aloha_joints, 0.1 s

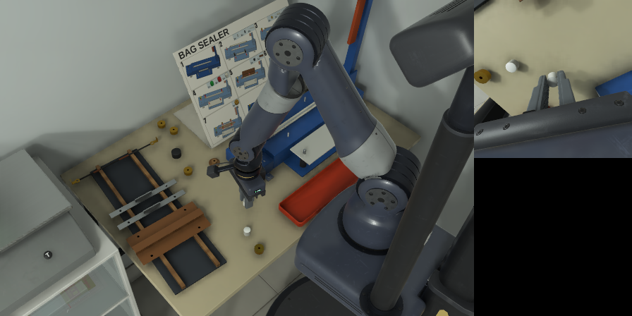R joints -18 43 116 1 21 -53, 366 100 47, 0 1 -100, 94 -35 0, 17. Torso joints 532. Base. Camera -176 714 1185, 44 -47 -76, -73 -68 0
[-0.308, 0.749, 2.021, 0.022, 0.369, -0.926, 0.15, 0.532, 0.000, 0.000, 0.000]

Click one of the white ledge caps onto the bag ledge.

[-0.150, 0.670, 2.076, 0.011, 0.394, -1.073, 0.00, 0.532, 0.000, 0.000, 0.000]
